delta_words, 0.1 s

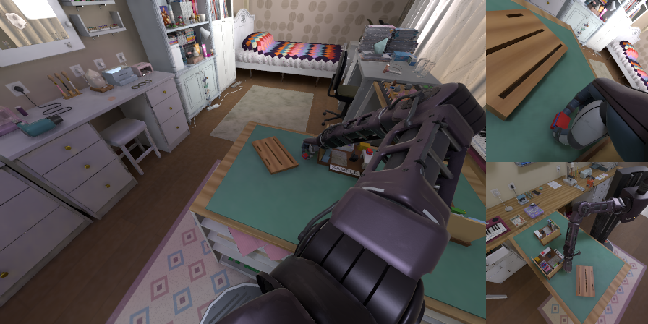R 276 508 528, 0 100 0, -32 0 95, 10, tips 13 23 104, 13 54 105, 5 37 59, -9 34 52, -18 33 48. Base. Head -38 46. Camera 531, -1 72 69, 100 1 0

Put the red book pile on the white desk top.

R up 26 away 1 close 10t501513496i502488496m500500497r500500498l501500499 B500500500
